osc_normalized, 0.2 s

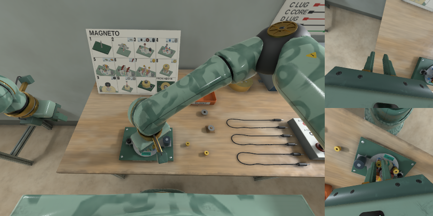R 301 33 68, -1 0 -100, -60 80 0, 16. L 384 381 121, 27 1 -96, 1 -100 -1, 24. Base. Head 0 55. Camera 140 -1 538, 57 0 -82, 0 -100 0

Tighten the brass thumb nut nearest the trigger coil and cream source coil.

[-0.001, -0.003, 0.000, -0.012, 0.005, -0.672, 0.99, 0.000, 0.000, 0.000, 0.000, 0.000, 0.000, 0.57, 0.000, 0.000, 0.000, 0.000, 0.000]
